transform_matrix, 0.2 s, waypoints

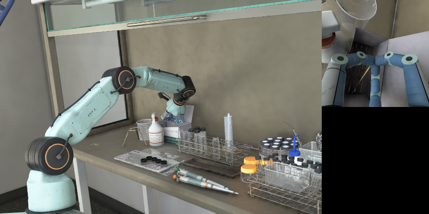R 610 -361 104, 62 34 -70, 56 -82 9, 1, tips 0 -9 132, 7 4 132, -7 4 132. Camera -1171 -459 536, 98 8 -20, 6 -99 -9
matrix: 0.547 0.560 0.623 0.610 0.452 -0.823 0.344 -0.361 0.705 0.094 -0.703 0.104; gripper: 0.001; thumb: 0.000 -0.009 0.132; index: 0.007 0.004 0.132; middle: -0.007 0.004 0.132

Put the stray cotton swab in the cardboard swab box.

matrix: 0.547 0.560 0.623 0.610 0.453 -0.823 0.343 -0.360 0.704 0.094 -0.704 0.104; gripper: 0.007; thumb: 0.000 -0.013 0.132; index: 0.011 0.007 0.132; middle: -0.011 0.006 0.132
